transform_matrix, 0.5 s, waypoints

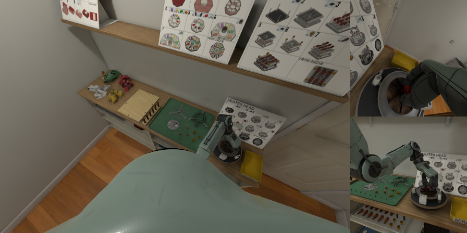R 373 -437 970, 0 0 -100, -77 -63 0, 22, tips 20 33 149, 31 74 150, 8 74 150, -13 48 79. Base. Camera 101 -7 1807, 56 -5 -83, -10 -100 0
matrix: 0.635 -0.773 0.001 0.373 -0.773 -0.635 -0.005 -0.437 0.004 0.002 -1.000 0.970; gripper: 0.022; thumb: 0.020 0.033 0.149; index: 0.031 0.074 0.150; middle: 0.008 0.074 0.150; ring: -0.013 0.048 0.079
base: 0.000 0.000 0.000

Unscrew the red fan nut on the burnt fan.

matrix: 0.888 -0.459 0.000 0.374 -0.459 -0.888 -0.002 -0.437 0.001 0.001 -1.000 0.969; gripper: 0.005; thumb: 0.020 0.046 0.147; index: 0.030 0.070 0.148; middle: 0.008 0.071 0.148; ring: -0.013 0.048 0.074
